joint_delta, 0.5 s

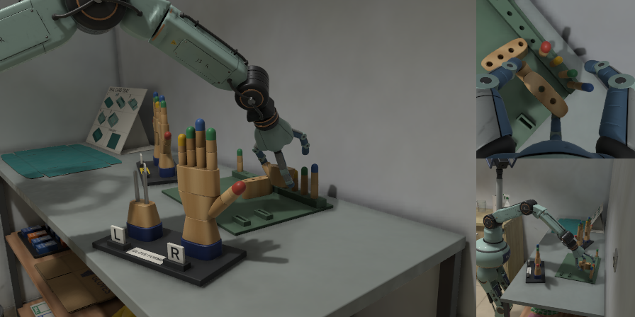R joints 15 54 66 43 30 24, 758 -120 112, 57 18 -80, 31 -95 1, 109, tips 0 -66 147, 50 29 147, -54 32 147. Torso joints 313. Base. Camera 24 -882 372, 59 78 -22, 79 -61 -3

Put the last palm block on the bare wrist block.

R529325774652501254497t500503500i501500500m503497501 B500500500
